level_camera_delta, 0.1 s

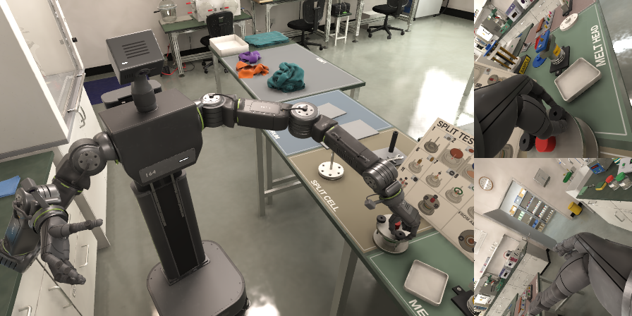R -311 443 347, 98 -4 -18, -16 27 -95, 81, tips 13 -10 103, 18 89 104, 3 90 105, -11 90 102, -24 88 86. L 419 760 584, 0 100 0, -79 0 62, 13, tips 14 -21 104, 13 -56 105, 6 -38 62, -8 -35 55, -18 -33 50. Base. Camera 852, -5 60 80, 100 8 0

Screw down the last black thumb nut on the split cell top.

R500500500500500500500 L500500500500500500487t497486497i502514497m500500500r500500499l500500500 B500500500
